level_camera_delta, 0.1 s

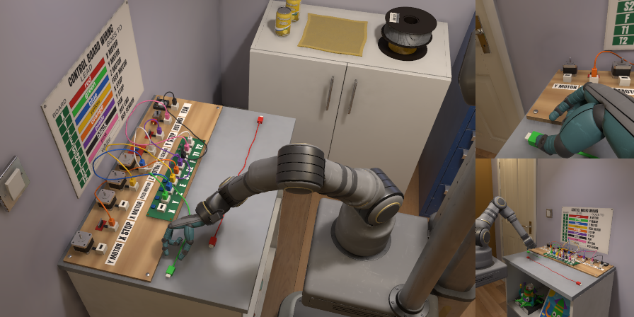R -160 1053 641, -25 64 -73, -95 -2 30, 15, tips 13 20 104, 13 58 105, 6 37 62. Base. Camera 1960, 0 74 68, 100 0 0

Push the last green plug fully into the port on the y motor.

R500511500497502498501t499500500i500500500m500500499 B500500500
